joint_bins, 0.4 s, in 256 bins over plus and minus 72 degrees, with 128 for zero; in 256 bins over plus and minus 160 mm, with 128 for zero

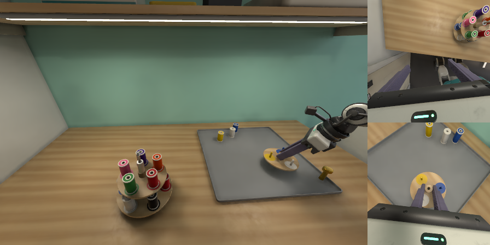R joints 87 101 -87 95 -76 65 -30, 419 -557 72, 44 16 -88, 37 -93 1, 25. L joints 146 52 -113 103 -53 105 -131, 370 269 297, 0 0 -100, 0 -100 0, 128. Torso joints 276. Base. Head -20 30. Camera 155 -31 470, 81 -29 -50, -34 -94 0

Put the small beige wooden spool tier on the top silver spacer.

138 124 130 154 117 134 160 32 127 128 129 128 128 128 128 255 129 128 128 128 128 128
